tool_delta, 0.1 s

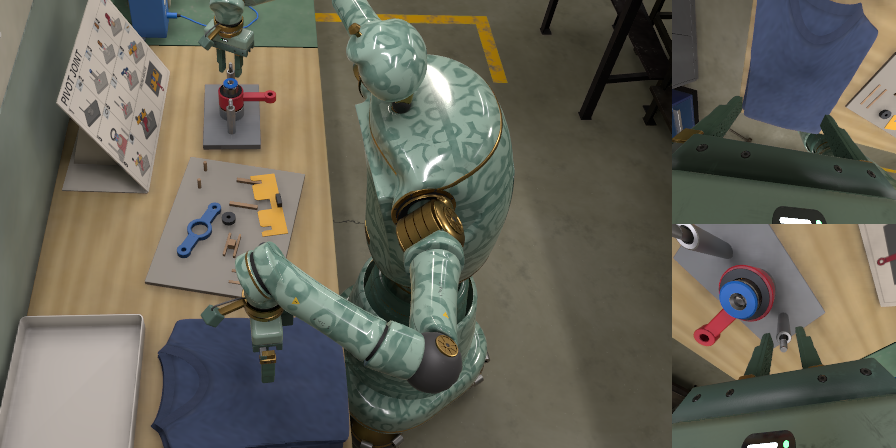R -174 1257 1521, -1 100 1, -93 -1 36, 32. L -40 1139 669, 0 100 0, -15 0 99, 110. Base. Camera 2164, 5 77 64, 100 -7 0

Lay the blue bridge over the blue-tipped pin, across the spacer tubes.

R502499468500500500500 L500500500 B500500500
